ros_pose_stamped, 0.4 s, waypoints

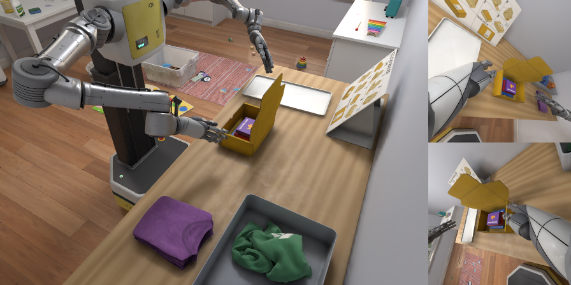R 515 -184 948, -35 90 -26, 84 18 -51, 40, tips 30 104 101, 29 155 104, 5 165 110, -19 157 105. L 498 251 990, -7 -96 -27, -86 -8 50, 39, tips 30 -105 101, 29 -155 104, 5 -166 110, -19 -156 105. Base. Camera 1003 -919 1633, -37 63 -68, 86 51 0
right_pose: {position: {x: 0.5151, y: -0.1843, z: 0.9478}, orientation: {x: -0.611, y: -0.507, z: -0.194, w: 0.576}}
right_gripper: {position: 0.0396}
right_thumb: {thumb_x: 0.0304, thumb_y: 0.1045, thumb_z: 0.1013}
right_index: {index_x: 0.0290, index_y: 0.1552, index_z: 0.1043}
right_middle: {middle_x: 0.0049, middle_y: 0.1654, middle_z: 0.1101}
right_ring: {ring_x: -0.0194, ring_y: 0.1567, ring_z: 0.1050}
left_pose: {position: {x: 0.4984, y: 0.2510, z: 0.9903}, orientation: {x: 0.681, y: -0.414, z: 0.275, w: 0.538}}
left_gripper: {position: 0.0392}
left_thumb: {thumb_x: 0.0305, thumb_y: -0.1048, thumb_z: 0.1009}
left_index: {index_x: 0.0287, index_y: -0.1549, index_z: 0.1042}
left_middle: {middle_x: 0.0047, middle_y: -0.1655, middle_z: 0.1105}
left_ring: {ring_x: -0.0191, ring_y: -0.1565, ring_z: 0.1052}
base: {forward: 0.0000, left: 0.0000, turn_left: 0.000}

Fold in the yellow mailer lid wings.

right_pose: {position: {x: 0.5168, y: -0.1841, z: 0.9468}, orientation: {x: -0.611, y: -0.507, z: -0.193, w: 0.576}}
right_gripper: {position: 0.0398}
right_thumb: {thumb_x: 0.0306, thumb_y: 0.1046, thumb_z: 0.1015}
right_middle: {middle_x: 0.0050, middle_y: 0.1656, middle_z: 0.1098}
right_ring: {ring_x: -0.0193, ring_y: 0.1568, ring_z: 0.1049}
left_pose: {position: {x: 0.5004, y: 0.2511, z: 0.9893}, orientation: {x: 0.681, y: -0.414, z: 0.274, w: 0.538}}
left_gripper: {position: 0.0395}
left_thumb: {thumb_x: 0.0304, thumb_y: -0.1045, thumb_z: 0.1016}
left_index: {index_x: 0.0288, index_y: -0.1550, index_z: 0.1041}
left_middle: {middle_x: 0.0047, middle_y: -0.1657, middle_z: 0.1103}
left_ring: {ring_x: -0.0195, ring_y: -0.1558, ring_z: 0.1057}
base: {forward: -0.0011, left: -0.0018, turn_left: 0.013}
